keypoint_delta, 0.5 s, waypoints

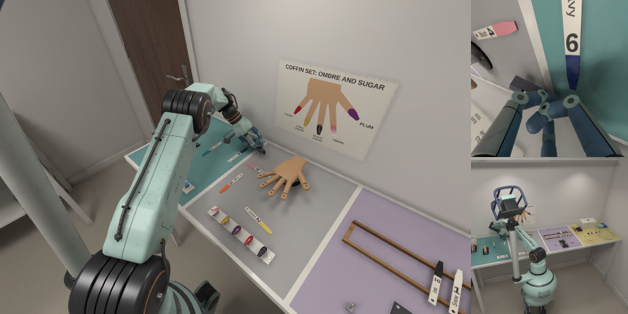R 57 588 725, 54 82 -21, -6 29 96, 17, tips 0 7 132, -18 -11 97, -20 10 150. Base. Camera 1449, -4 66 75, 100 6 0

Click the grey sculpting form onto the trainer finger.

R496499490499502504500500495t500500500i500500500m506498498 B500500500
